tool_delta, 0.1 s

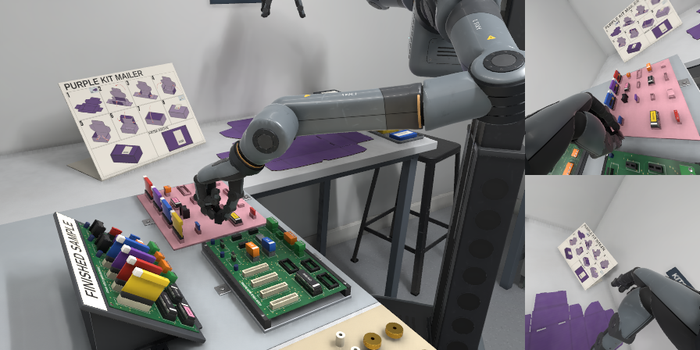R 64 103 1462, 0 100 0, -96 0 28, 96, tips 17 -13 122, 29 106 123, 6 107 125, -18 107 121. L -81 417 767, -6 100 5, 89 7 -44, 7, tips 17 -35 124, 25 -59 125, 6 -58 124, -13 -41 59. Base. Camera 1342, 0 41 91, 100 0 0

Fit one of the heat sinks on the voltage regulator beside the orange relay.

R500501500 L474522492501497463493t501487495i499508497m500506497r500499499
